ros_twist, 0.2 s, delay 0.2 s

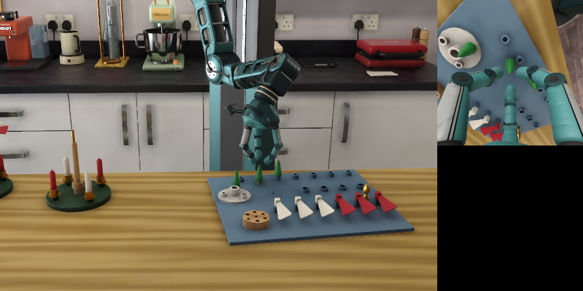R 212 355 87, 0 0 -100, -98 21 0, 24, tips 0 -21 152, 17 10 152, -18 10 152. Base. Camera 1215 1168 600, -68 -65 -35, -69 72 1

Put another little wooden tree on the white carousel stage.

twist: {linear: {x: -0.004, y: -0.002, z: -0.071}, angular: {x: 0.00, y: 0.00, z: 0.00}}
gripper: {position: 0.024}
thumb: {thumb_x: 0.000, thumb_y: 0.000, thumb_z: 0.000}
index: {index_x: 0.000, index_y: 0.000, index_z: 0.000}
middle: {middle_x: 0.000, middle_y: 0.000, middle_z: 0.000}
cmd_vel: {linear: {x: 0.000, y: 0.000}, angular: {z: 0.00}}
